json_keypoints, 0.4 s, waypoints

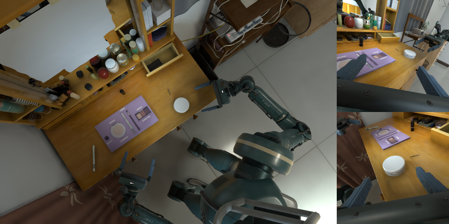R 289 -347 68, 69 58 -44, 65 -76 1, 97. L 425 6 98, 18 -98 -10, -98 -18 1, 110. Base. Camera 358 -130 1097, 4 -10 -99, -91 -43 1
{"right": {"points": [207.2, -417.3, 120.2, 251.4, -302.8, 67.5, 327.5, -391.7, 68.2]}, "left": {"points": [403.3, 123.1, 110.5, 360.6, -5.9, 98.4, 488.5, 17.3, 97.7]}, "base": [0.0, 0.0, 0.000]}

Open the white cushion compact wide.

{"right": {"points": [269.5, -406.4, 139.8, 268.2, -297.9, 61.9, 370.2, -354.8, 68.8]}, "left": {"points": [403.3, 123.1, 110.6, 360.6, -6.0, 98.4, 488.5, 17.3, 97.8]}, "base": [-0.2, 0.0, 0.000]}
